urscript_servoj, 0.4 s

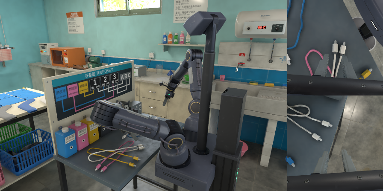R joints 2 16 -40 105 20 41 -78, 419 -425 117, 32 14 -94, 39 -92 0, 30. L joints 44 48 66 118 -43 61 -72, 347 103 79, -22 -38 -90, -87 50 0, 30. Torso joints 515. Base. Camera -293 976 691, 52 -80 -31, -84 -54 -1
servoj([0.0391, 0.2805, -0.6957, 1.8399, 0.3549, 0.7233, -1.3623]) # right
rq_move(186) # right
servoj([0.7612, 0.8332, 1.1482, 2.0515, -0.7442, 1.0572, -1.2504]) # left
rq_move(186) # left
set_torso([0.515])
set_base([0.000, 0.000, 0.0000])

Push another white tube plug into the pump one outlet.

servoj([0.7287, 0.8313, 1.1353, 2.0759, -0.7501, 1.0211, -1.1993]) # left
rq_move(198) # left
set_base([0.000, 0.000, -0.0001])
